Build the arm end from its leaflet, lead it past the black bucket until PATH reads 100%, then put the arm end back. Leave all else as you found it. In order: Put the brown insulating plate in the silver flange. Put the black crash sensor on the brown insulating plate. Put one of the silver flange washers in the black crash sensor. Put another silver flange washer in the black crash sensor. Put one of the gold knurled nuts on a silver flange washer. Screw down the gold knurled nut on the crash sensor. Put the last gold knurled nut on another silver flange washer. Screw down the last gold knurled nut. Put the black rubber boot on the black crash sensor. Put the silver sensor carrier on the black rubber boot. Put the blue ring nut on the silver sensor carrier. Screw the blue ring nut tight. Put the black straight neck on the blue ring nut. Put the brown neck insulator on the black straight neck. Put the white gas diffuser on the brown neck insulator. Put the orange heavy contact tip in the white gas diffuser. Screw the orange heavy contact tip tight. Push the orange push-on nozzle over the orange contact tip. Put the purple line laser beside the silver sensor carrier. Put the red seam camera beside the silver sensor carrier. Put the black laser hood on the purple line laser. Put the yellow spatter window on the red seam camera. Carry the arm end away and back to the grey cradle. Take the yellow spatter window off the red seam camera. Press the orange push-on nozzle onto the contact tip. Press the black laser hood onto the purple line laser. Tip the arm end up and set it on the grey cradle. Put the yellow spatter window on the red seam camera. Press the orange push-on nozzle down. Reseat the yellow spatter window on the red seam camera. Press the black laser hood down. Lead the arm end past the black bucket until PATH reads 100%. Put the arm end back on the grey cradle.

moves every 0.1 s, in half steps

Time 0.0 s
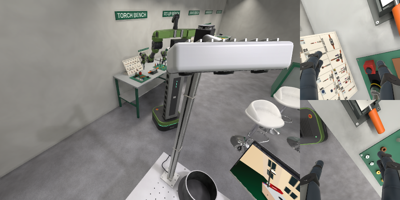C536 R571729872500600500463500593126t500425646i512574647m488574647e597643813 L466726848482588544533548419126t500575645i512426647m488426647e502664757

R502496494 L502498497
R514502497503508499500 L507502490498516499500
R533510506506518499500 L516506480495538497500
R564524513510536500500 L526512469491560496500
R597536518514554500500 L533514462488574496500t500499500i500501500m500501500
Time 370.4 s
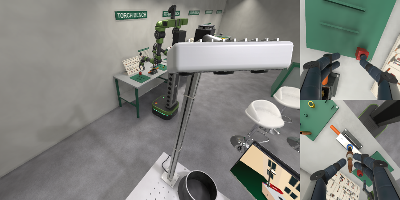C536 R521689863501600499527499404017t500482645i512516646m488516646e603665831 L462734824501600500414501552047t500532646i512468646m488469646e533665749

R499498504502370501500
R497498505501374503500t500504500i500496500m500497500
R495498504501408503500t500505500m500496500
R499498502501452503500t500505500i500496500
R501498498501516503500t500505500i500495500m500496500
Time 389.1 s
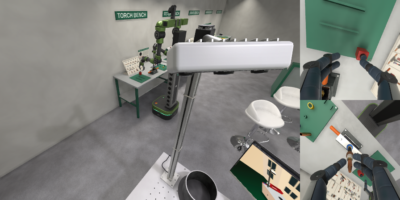C536 R521690862501600499526499403017t500482645i512516646m488516647e604665831 L462735824501600500414501552047t500532646i512468646m488469646e533665749

R498496506501366503500
R497496505502396504500t500504500i500496500m500496500
R496498502502436504500t500505500i500495500
R497498501502476504500t500505500m500495500
R501500498501536503500t500505500i500495500m500495500
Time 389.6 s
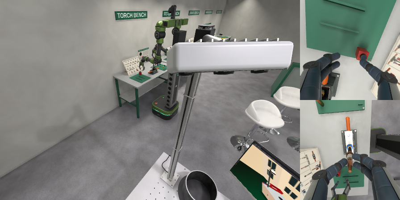C536 R521689863501600500579500439010t500486645i512513647m488514647e611665829 L462734824501600500414501552047t500532646i512468646m488469646e533665749

R506500495500592500500t500505500i500495500m500495500
R506500492500634500500t500505500i500495500m500495500
R504498491500650500500t500500499i500495500m500495500
R500496493502634501500t500502499i500497500m500499500
R499496494503606499500t500508496i500497498m500495497
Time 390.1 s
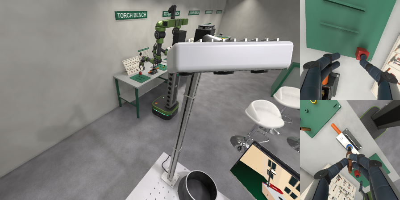C536 R521690862500600499519499402004t500487646i512507647m488510647e604665831 L462734824501600500414501552047t500532646i512468646m488469646e533665749

R501496496503568499500t500515494i500493496m500491495
Rt500512495m500491496
Rt500502499i500500501m500497499
R501496498500496500500t500496501i500505503m500501501
R500498500500452500500t500495501i500507503m500502501
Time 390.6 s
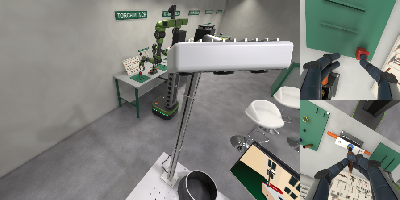C536 R521689862500600500490500401001t500489645i512504645m488511647e599665832 L462734824501600500414501552047t500532646i512468646m488469646e533665749

R501498503500404500500t500494500i500507501m500503500
R501500506500364500500t500494500i500506500m500505500
R500498507501348503500i500509500m500506499
R498498506501366503500m500504499
R498496506502396504500t500505500i500496500m500493499
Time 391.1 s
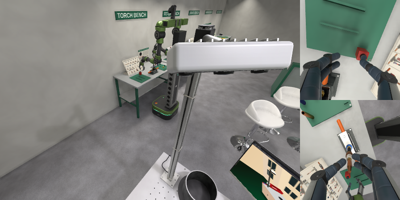C536 R521690863501600499561498421016t500482646i512514646m488517647e609665830 L462734823501600500414501552047t500532646i512468646m488469646e533665749

R498498503502436504500i500495500m500494500
R499498502502476504500i500495500
R502500497501536503500t500506500i500495500m500495500
R505500493500592500500t500505500i500495500m500494500
R506500492500634500500t500501500i500495500m500499500
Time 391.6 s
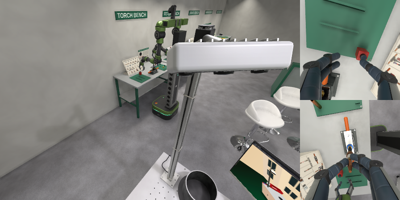C536 R521689863500600500568499427003t500488646i512508647m488510647e610665829 L462734824501600500414501552047t500532646i512468646m488469646e533665749

R504498491500650500500t500504498i500498499m500496498
R500498493502634501500t500511495i500495497m500493496
R499496494503606499500t500517492i500492495m500488494
R499496494503568499500t500516492i500492496m500487494
Rt500511495i500496498m500489496
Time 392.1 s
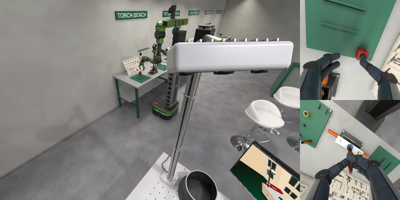C536 R521690862500600500496500400000t500491645i512501643m488511647e600665832 L462734824501600500414501552047t500532646i512468646m488469646e533665749

R499496497t500503499i500501501m500496499
Rt500498501i500504502m500501500
Rt500497501i500505502m500502500
Rt500496500i500506501m500503500
Rt500495499i500506500m500504499
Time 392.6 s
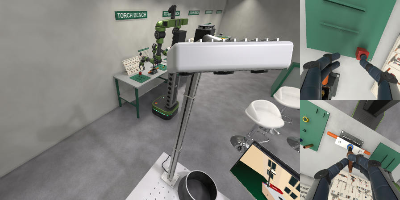C536 R521689862500600500489500401004t500488646i512505645m488513647e599665832 L462734823501600500414501552047t500532646i512468646m488469646e533665749

Rt500490499i500513500m500507499
Rt500492500i500512502
Rt500495500m500504500
Ri500505501
Ri500503500
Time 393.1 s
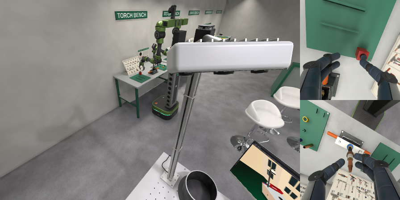C536 R521689862500600500489500401023t500479645i512518646m488519646e599665832 L462734823501600500414501552047t500532646i512468646m488469646e533665749

hold
hold
R502500501500450500500t500503500i500498500m500498500
R502500504500402500500t500504499i500497499m500497499
R501500506500358500500t500502500i500498500m500498500
R501498506501346503500t500504499i500497499m500496499
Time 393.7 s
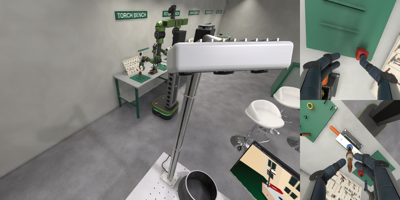C536 R521690863501600499526499403018t500482645i512517646m488517646e604665831 L462735824501600500414501552047t500532646i512468646m488469646e533665749

R499498504501366503500t500499501i500501501m500501501
R498496506501396506500t500504499i500497499m500497499
R498498503502436504500t500501501i500498501m500498501
R499498502502476504500t500504500i500496500m500496500
R502500497502536501500t500503501i500497501m500496501
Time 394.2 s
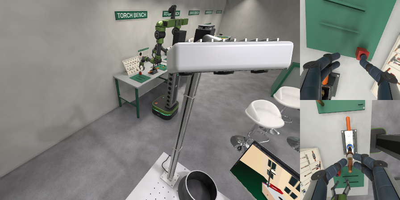C536 R521689863500600500579500439013t500485645i512515646m488515647e611665829 L462734824501600500414501552047t500532646i512468646m488469646e533665749

R506500495500592500500t500504500i500495500m500495500
R506498492500634500500t500504500i500495500m500495500
R503498492500652500500t500500499i500495500m500495500
R500496493502634501500t500499500i500495500m500495500
R499496494502606501500i500495500m500500499
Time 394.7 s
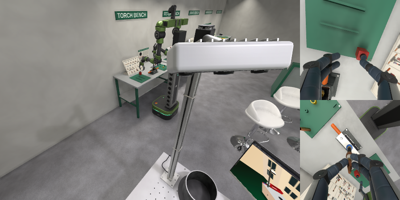C536 R522690862500600499518499402005t500487645i512508647m488510647e604665831 L462734824501600500414500552047t500532646i512468646m488469646e533665749

R499496497503566499500t500504499i500498499m500496498
R501498498503536499500t500507498i500497498m500494497
Rt500504498i500501498m500497498
R503498499500498500500t500498499i500507500m500502499
R502498501500452500500t500494501i500512502m500506500
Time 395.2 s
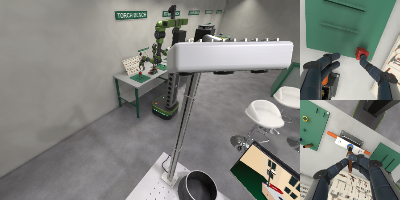C536 R521690862500600500490500401003t500488645i512507645m488511647e599665832 L462734824501600500414501552047t500532646i512468646m488469646e533665749

R501498503498404499500t500493501m500506500
R501500506500364500500
R500498507502348501500t500498500i500503500
R498498506502366504500
R497496505502396504500t500505500i500495500m500496500
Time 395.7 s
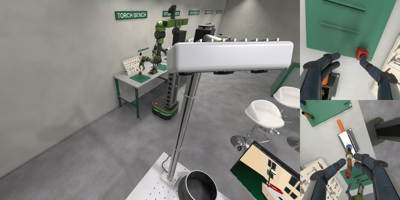C536 R521690863502600499561498421018t500482645i512517647m488517647e609665830 L462734823501600500414501552047t500532646i512468646m488469646e533665749

R498496503502436504500i500495500m500495500
R499498502501476503500t500505500i500495500m500495500
R502500497499536502500t500505500i500494500m500495500
R506500495499592502500t500505500i500495500m500495500
R506498492500634500500t500505500i500495500m500495500
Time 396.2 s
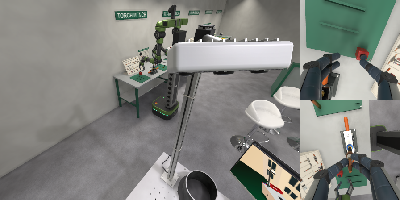C536 R521690863501600499569499427005t500488646i512509647m488511647e610665829 L462734824501600500414501552047t500532646i512468646m488469646e533665749

R504498491502650501500t500502499m500499499
R500498493503634499500t500507497i500496498m500495498
R499496494503606499500t500512494i500492496m500490495
R499496494503568499500t500516492i500490495m500487494
Rt500511495i500494497m500490496
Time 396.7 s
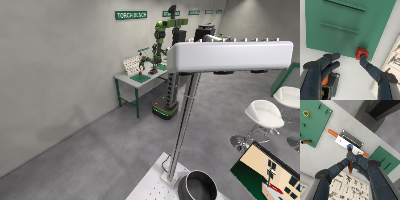C536 R521690862500600500496500400000t500491645i512502644m488510647e600665832 L462735824501600500414501552047t500532646i512468646m488469646e533665749

Rt500503499i500502501m500497499
R501496498500496500500t500498501i500506502m500501500
R500496500500452500500t500496500i500507502m500502500
R501498503500404500500t500495500i500507502m500503500
R499500504500364500500t500495500i500506501m500505500
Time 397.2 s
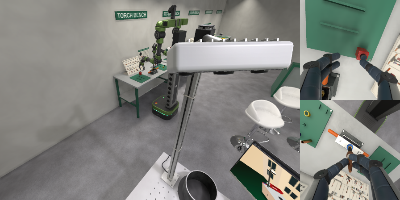C536 R521690862500600499508499400005t500487645i512507646m488512647e602665831 L462734823501600500414501552047t500532646i512468646m488469646e533665749

R500498507499348502500t500493500i500509501m500505500
R498498506501366503500
R498496506502396504500t500505500i500496501m500494500
R498498503502438504500t500505500i500496500m500494500
R499498502502476504500i500495500
